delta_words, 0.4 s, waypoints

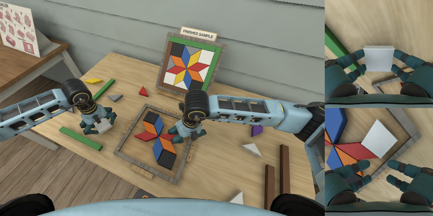R 93 521 217, -1 100 0, 96 1 28, 30, tips 19 -23 109, 19 23 109, -19 24 109, -19 -23 109. L -262 534 277, 0 100 0, 77 0 64, 52, tips 19 34 119, 19 -34 119, -19 -34 119, -19 34 118. Base. Head 0 55. Camera 568, 0 82 57, 100 0 0

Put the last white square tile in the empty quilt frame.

R right 134 away 42 cw 49 tipright 1 close 1t500500500i500500500m500500500r500500500 L right 74 up 10 near 40 cw 32 close 14t500493499i500511497m500510498r500488497 B500500501
